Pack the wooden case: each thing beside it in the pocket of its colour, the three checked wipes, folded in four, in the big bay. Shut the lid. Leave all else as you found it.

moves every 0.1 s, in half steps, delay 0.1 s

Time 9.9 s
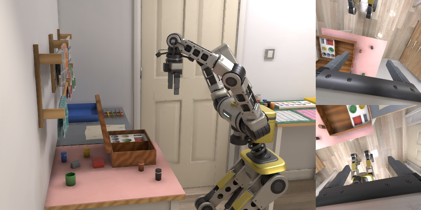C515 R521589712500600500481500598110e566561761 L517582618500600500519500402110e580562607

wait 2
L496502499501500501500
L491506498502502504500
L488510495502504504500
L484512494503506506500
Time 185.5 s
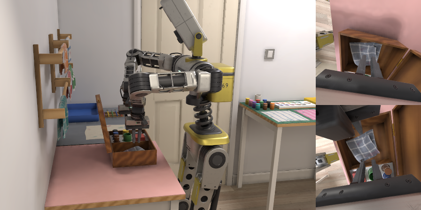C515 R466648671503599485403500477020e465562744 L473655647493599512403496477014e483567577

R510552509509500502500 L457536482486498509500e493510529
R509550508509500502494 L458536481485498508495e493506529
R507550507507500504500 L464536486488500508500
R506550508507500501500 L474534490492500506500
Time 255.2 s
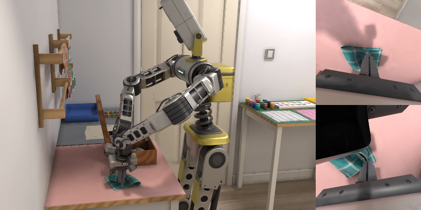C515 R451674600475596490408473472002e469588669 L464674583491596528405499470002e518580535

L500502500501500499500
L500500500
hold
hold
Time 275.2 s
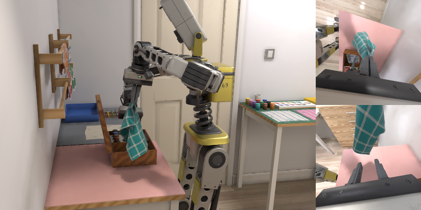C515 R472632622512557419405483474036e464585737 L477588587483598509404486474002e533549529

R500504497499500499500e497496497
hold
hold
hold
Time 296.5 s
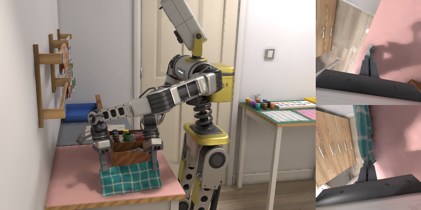C515 R498662586511588454464546581002e499628681 L448655568513598484461520590002e502576547

R484510532501502501500 L485512535
R484512532503500503500 L485516538e476508529
R486514533504500501500 L485518538e475504531
R487520532504500501500 L485524535e476510532
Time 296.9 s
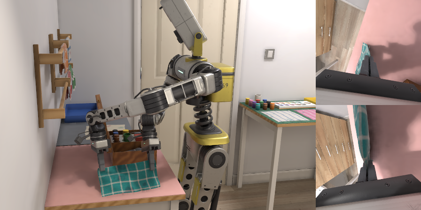C515 R495665593509589456464544582002e497630687 L445658576513598484461520590002e497578553

R489524527504500501500 L484528532e477520534
R488528525504500501500 L486534530e483524533
R488530525504500501500 L487536529
R488530525506500503500 L487536529
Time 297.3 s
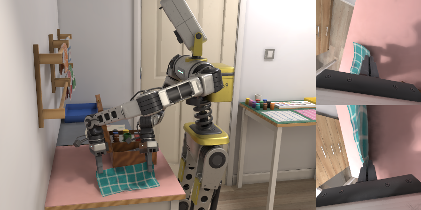C515 R493671599509591459464541584002e497631692 L442665583513598484461520590002e493582561

R490528523 L487534529
R491524522503500503500 L489532527
R491520519504500501500 L490528526
R492514517504500501500 L491524522
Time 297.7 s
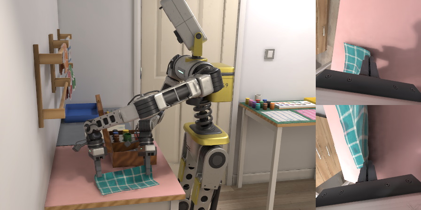C515 R491676603507592462463538585002e497632695 L439672589513598484461520590002e490587568

R492510517504500501500 L491522519
R495506514 L492520517
R494504513501500501500 L492516517
R495504512 L494512513
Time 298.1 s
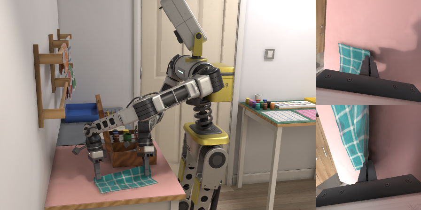C515 R489677607506593463463536585002e497632698 L438677593513598484461520590002e489591575

R496504510501500501500 L495512512
R499504507 L496508507
R499504504503500500500 L497504503
L499502501
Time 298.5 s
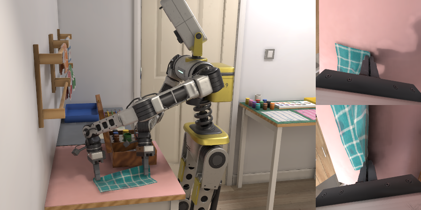C515 R489678608506593464463535586002e497632699 L437678595513598484461520590002e489592577

hold
hold
R500500500501500501510 L500500500499500499510
R500500500501502501519 L500498500499500499516
R500496500 L500498500
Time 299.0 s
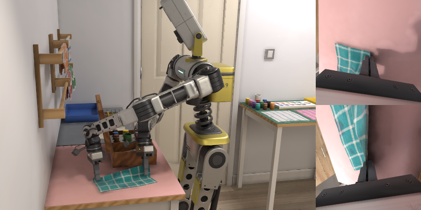C515 R488678608506594465463534586021e497632699 L437679595513598483461521590018e488592578

R500492500500500500515 L499496499499500501512
R499490501 L500494500
R499488504501500501504e490496502 L500492500
R499484507 L499488501
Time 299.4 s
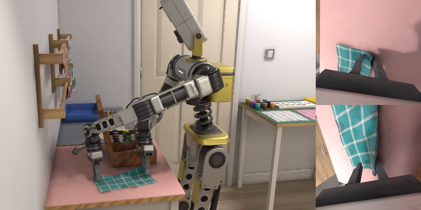C515 R488676609505594465463534586040e496631699 L437678595513598483461521590030e488591577

R498480509500500500503 L500482503500500500504
R496474510500498500500 L501476501501496499500
R496470513501496501500 L506472497503494500500
R496466516503494503500 L512466492506490503500
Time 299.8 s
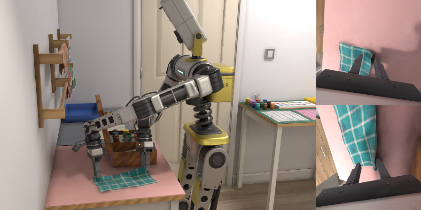C515 R488671611505594466462534586043e494631701 L437673595514598483460521589034e488589574

R498464517504490501496 L518460489509484502500
R498466517506484503500 L525460488509478502500e515470446
R498472514506480505500 L532466486509474502500
R500480508506476505500 L539474484509472502500
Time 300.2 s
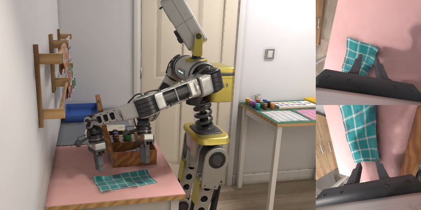C515 R487664614506595469453530583039e490628701 L441665593513599490448515584034e492583561

R503484506507472507500 L545478484509472502500
R503488506507468507500 L546484485509470502500
R504492504506466508497 L549488485507470501500
R503494503506468508500 L549490485507470501500
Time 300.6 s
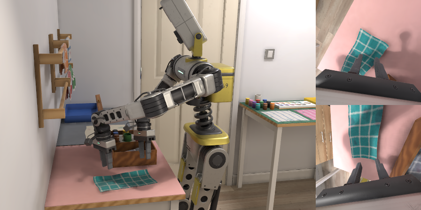C515 R488660616507597476434523572037e485625699 L451660589511599500430508571034e501581549

R503492503506468508500 L548490487509470502500
R503492503507466507500 L548490487507470504500
R503494503506466508500 L549490488506470503497
R503496503506468508500 L548492492506470503500
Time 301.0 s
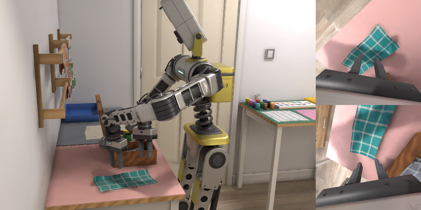C515 R488659616506598482417515554036e481622696 L462658586508599507415503553034e512580539

R502498504506468508497 L545496495504470501500
R500502503505466507500 L544502502504468501500
R499506501502466507500 L543508509501468501500e533498482
R499508501500466506500 L542512514501468501500e525498488
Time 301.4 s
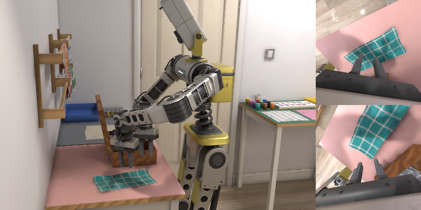C515 R489659617505599487405508531033e479619694 L472658586504599512405500532031e521579533

R500510503500468506500 L542514517500466500500
R500512500500468506500 L542514519499466501500
R499510501500466506497 L542514519499466501500
R499510501500466506500 L540514518499466501500
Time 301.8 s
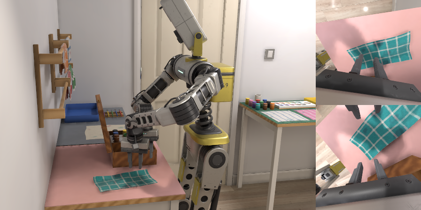C515 R489661617503599488400504507033e477617695 L481660589499599512400499507031e526581531

R499510501500466506500 L540516518499464501500
R499510501500466506500 L542514519501466501500
R499510501500468506500 L540514518501468501500
R499510501500470506500 L536514517499468501500
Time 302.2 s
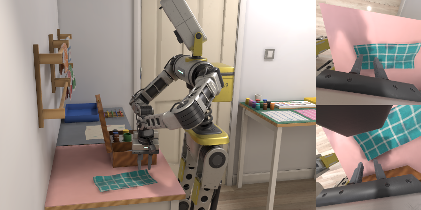C515 R488663618502599489402500480030e475615694 L490664593495599511402498481031e530584530

R499508501499474504500 L532512516499472501500
R500506500500480503500 L525508512500480500500
R500504500500486503500 L517506508500486500500
R500502500499492501500 L510504504500492500500
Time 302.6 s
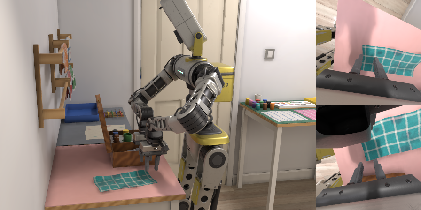C515 R488665618501599489407497463030e474614694 L496666596493599510407497463031e532587531

R500502500500496500500
hold
L500500500500500500500
hold
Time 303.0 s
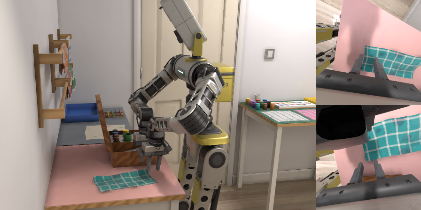C515 R488665618501599489408496460030e474613694 L497666597492599509408497461031e532587531

hold
R500504500497498500500 L500504503499498499500
R501512499494496497500 L499510504499496499500
R501518496493496496500 L497516506499494499500
R501522496491496495500 L496520507497494500500
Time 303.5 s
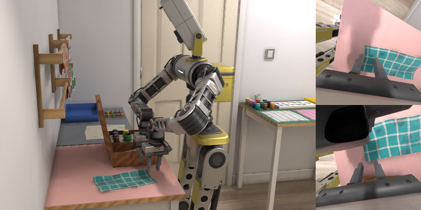C515 R488667618502599487409496459030e474614696 L497668597493599508409497459031e530589532

R501524496491498495500 L498522509496498499500
R500524494490498496500 L499522507
R501522496493500496500 L499522504499500499500
R501520499494500497500 L499520501
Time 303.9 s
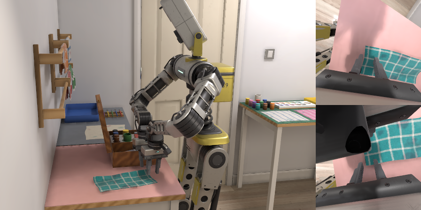C515 R489672616506598480410496457030e476617699 L497673599493600506410497458031e528592534

R500518497 L499518501e489504506
R500516500e499500499 L499516501
R500516500 L500516500
R500516500 L501516501
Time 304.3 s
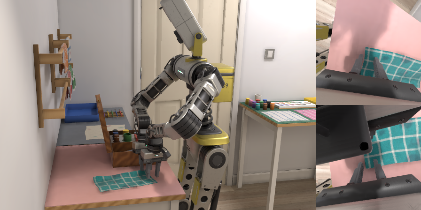C515 R489676616506597478410496458030e476617700 L496676599494600506410497457031e526593535

R501514499 L500514500
R500512500 L500512500
R500510500 L500510500
R500508500 L500506500
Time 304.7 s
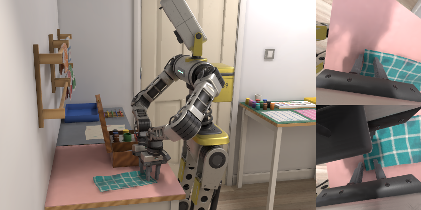C515 R489679616506597478410496458030e477618699 L497680599494600506410497457031e526595536

R500504500 L500504500
hold
hold
R497504500501500499494 L497504497500500500490
R494504497501500499488 L494504497500500500490
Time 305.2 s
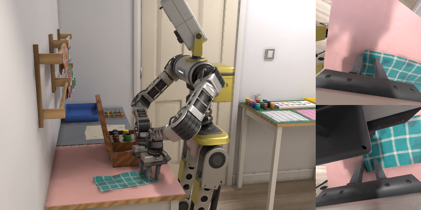C515 R489679616506597478410496457025e477618699 L496680599493600506410496457023e526595536

R493504496 L493504496501500499494
R494504497500500500494 L493504496501500499490
R491504498 L494504495
R493504499500500500494 L494504495500500500494
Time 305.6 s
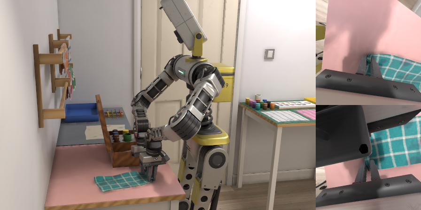C515 R487679615507597478410496457012e477618699 L495680599494600506410497458012e526594536

R491504498500500500494 L491504495499500501494
R491504498500500500495 L493506493
L494506495
hold
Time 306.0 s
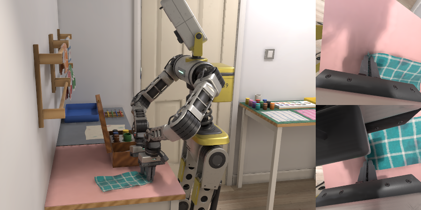C515 R486679615507597477410496457002e477617698 L494680598493600506410496458004e526594536

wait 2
R499502501 L500500497
R500496500501500501500 L500496497
R501490501503502503500 L501490499500498500495
R503484500 L503482500500500503500
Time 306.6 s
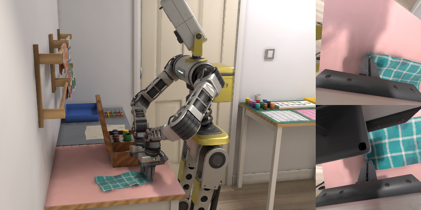C515 R486679615506597478410496458002e476617698 L494679598493600506410496457003e526594536

R504478501502500504500 L506476500
R507472501502502504500 L506472500500502503500
R508468500502502504500 L507468498502502504500
R510466498502504504500 L507466498502504504500
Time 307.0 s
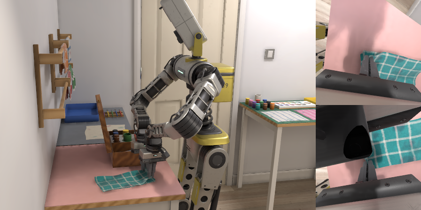C515 R487673615503598479409494459002e475616697 L495673598491599506409494458002e528591533

R511466499502504504500 L507464498502504504500
R510466501502504504500 L508464500502504504500
R507464498502504504500 L507466498502504504500
R504466498502504504500 L504468498502504504500
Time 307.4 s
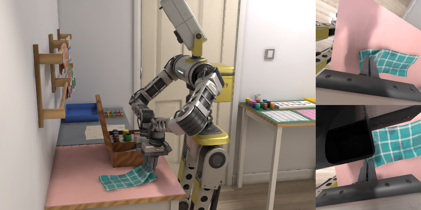C515 R490666615499598480408492461002e474614696 L496666598488599508408492461002e532587531

R504472498500504503500 L501472499500504503500
R503480500501504501500 L501478499
R503486500 L501486499500502500500
R501492499 L500492500
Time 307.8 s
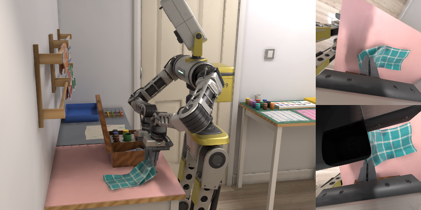C515 R490660614497598481407490464002e474613694 L497660597486599508408490463002e533585530

hold
hold
L500500500
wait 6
R501502501499500501500 L503504500501500501500
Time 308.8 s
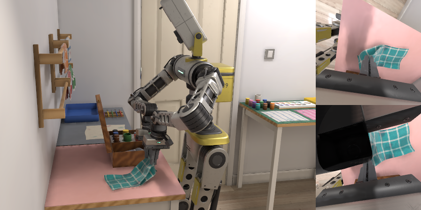C515 R490659614497598481407490464002e473613694 L497659597486599509408490463002e533585529

R506506503 L504506501
R509512502 L509508502
R510514504 L511512502
R513516504500498500500 L511514502
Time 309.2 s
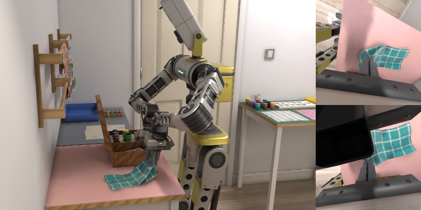C515 R492661615497598481407490464002e474614695 L499661598486599509408490463002e534586529

R513516504 L511514502
R512518505497498500500 L513516504499498501500
R510520504 L513516504
R510520504 L511516502
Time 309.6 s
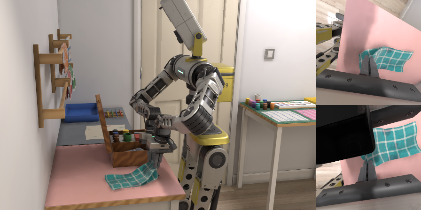C515 R495665615497598479408489463002e476616696 L501664598485598509408489462002e535588530

R510520504500498500500 L509516502500498500500
R509520505 L510518504
R509520505499498499500 L509516505
R507520504 L509516505499498499500e490506505
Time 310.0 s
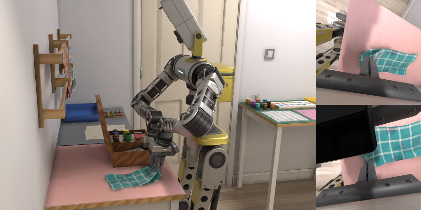C515 R497670616498598478408489461002e477618697 L503668599485598509408489462002e535590531

R506520505 L509516505
R504518504499500501500 L506516503
R504516504497498500500 L507516504
R504516504 L506516505
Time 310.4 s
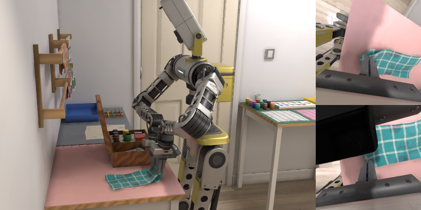C515 R498674617498597477409489461002e479619699 L505672600485599508409490461002e534592532

R502514504 L504514504
R503510503 L503510503
R501508501 L501506501
L501504501
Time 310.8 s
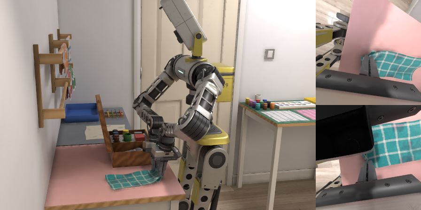C515 R499676618498597477409489461002e479620700 L506674601485599508409490461002e534594533

R499502501
hold
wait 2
R499496499 L500496497
R498492496 L498490496
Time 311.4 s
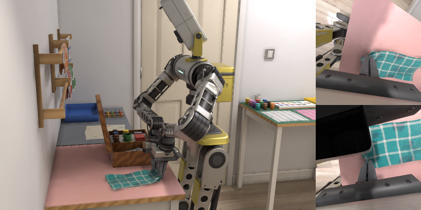C515 R498676618498597477409489461002e479620700 L506674601485599508409490461002e534594532

R498486493499500499500 L497486492
R498484490 L498484490497500500500
R497484489 L499484489
R497484489 L499484489
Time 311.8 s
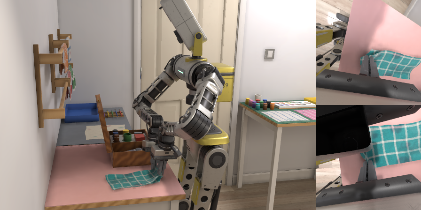C515 R498673616499597476409489461002e479619698 L505671600485599507409489461002e535591531

R499490489 L499490489
R500498492 L501496490
R499504499 L500502497
R497506506 L499506504
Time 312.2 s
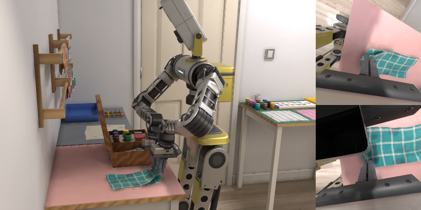C515 R498672614499597476409489461002e478619697 L505669597485599507409489461002e536590530

R498510511 L496508510
R498512514 L496510513
R499512516 L495510514
R498512517501500499500 L496510516
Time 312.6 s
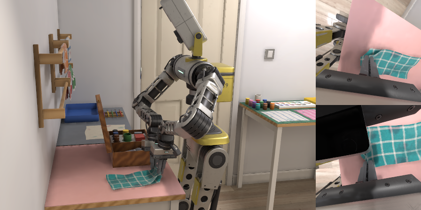C515 R497674616499597476409489461002e479619699 L504672600485599507409489461002e533592532

R496512516 L495510514501498499500
R496512513 L496510513
R496512513501500499500 L496510513
R495510512 L496510510499502499500
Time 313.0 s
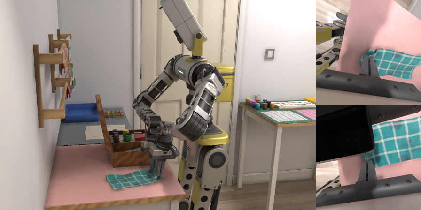C515 R497676619500597477409490460002e479620702 L504674603486599507409490460002e531595534

R496506507 L496506507
R497504506 L499502504501500499500
L499502501
hold
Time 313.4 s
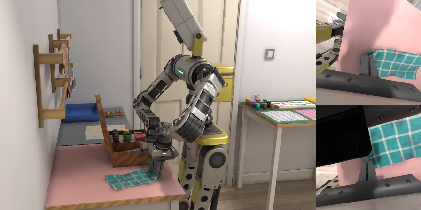C515 R496678621500597477409491461002e479620704 L503675605487599508408491461002e529596535

L500500500
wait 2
L501500501499500501500
R500500500499500499500 L501500501500500503500
R500500500497500497500 L503502503502500504500
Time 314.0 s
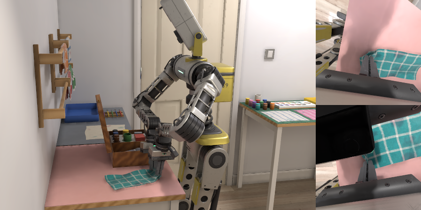C515 R496678621500597477409491460002e479620704 L503675605486599507409490461002e530596535

R500500500497500497500 L503502503502500504500
R500500500496500499500 L504502504500500506500
R500500500496500499500 L503502506500500506510
L502500504502500504505
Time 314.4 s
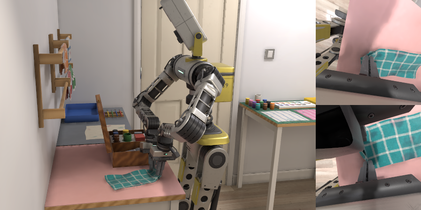C515 R496678621502597474408491461002e479620706 L504676605483598508409487461002e531597535

R500500500499500499500 L503500503
R500500500499500499500
R500500500499500499500 L501498501500502500512
L501496501
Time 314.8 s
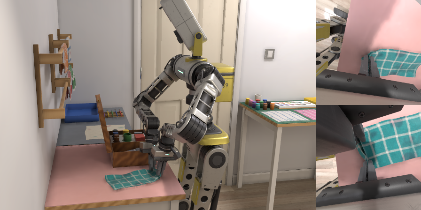C515 R496678621503596473408492461002e479620706 L504676606482598509409486461004e531598535

L501496499500500500508
L500492500
R500502500499500499500 L501486501501500499508
L501484501503500497500
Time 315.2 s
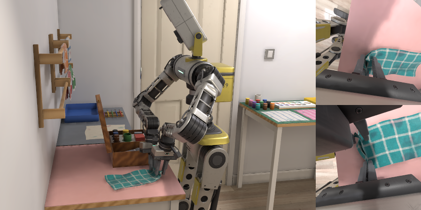C515 R496678621503596473408492461002e479620707 L504674606482598509409487461030e532597535

L501482501501500496508
R500500500499500501500 L501482501501500496500
L501482501501500496500
L500488500
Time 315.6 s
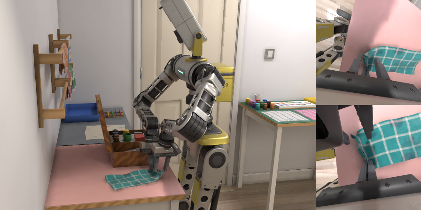C515 R496678621503596472408491461002e479620707 L505670606485598510409490461038e531595534

L500492500
L500496500
L500498500501500499500
hold
